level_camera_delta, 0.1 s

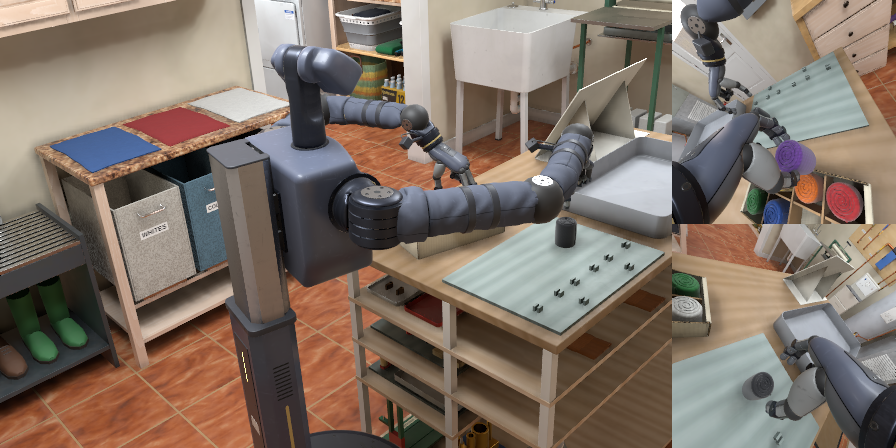R 520 823 1673, 0 100 0, 32 0 95, 67, tips 15 6 124, 24 88 125, 6 88 125, -10 40 66, -21 39 60. L 232 808 1699, 1 100 0, -88 0 47, 46, tips 15 -15 124, 24 -77 125, 6 -76 125, -10 -41 56, -22 -41 51. Base. Camera 973, -4 45 89, 100 9 0

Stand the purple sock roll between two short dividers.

R500500500500500500501t500500500i500499500m500500500r500500500l500500500 L477503550500492501485t501485498i499508499m500507498r500499500l500500500 B500500500
